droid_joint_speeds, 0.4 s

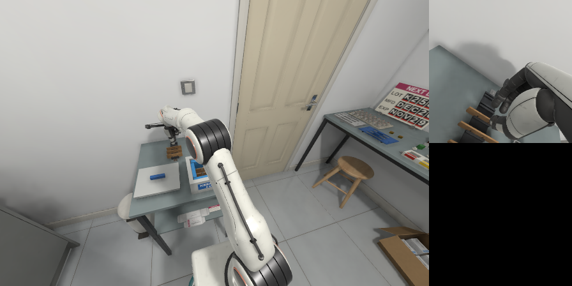R joints -17 39 72 -29 40 19, 812 215 91, -2 -1 -100, 100 0 -2, 14, tips 21 49 177, 33 84 179, 9 84 178, -14 58 93, -30 55 84. Torso joints 494. Base. Camera 25 136 709, 73 -20 -65, -26 -97 0

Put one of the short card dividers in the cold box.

[0.00, 0.04, 0.01, 0.02, -0.06, 0.03, 0.90, 0.000, 0.000, 0.000, 0.000, 0.000, 0.000, 0.000, 0.000, 0.000, 0.000, 0.000, 0.000, 0.000, 0.000, 0.000, 0.000, 0.000, 0.000, 0.000]
